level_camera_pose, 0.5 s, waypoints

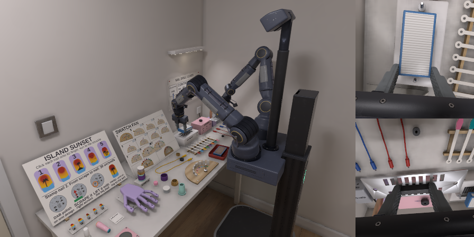R 291 630 1607, -29 93 22, -61 0 -79, 49. L 4 682 1486, 8 97 25, 79 8 -60, 55. Base. Camera 1595, -1 37 93, 100 3 0
R573657652471593522439500421049 L501670622508597525579508440055 B500500500

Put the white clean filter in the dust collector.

R573657652471593522439500421039 L501674621508597525579509440047
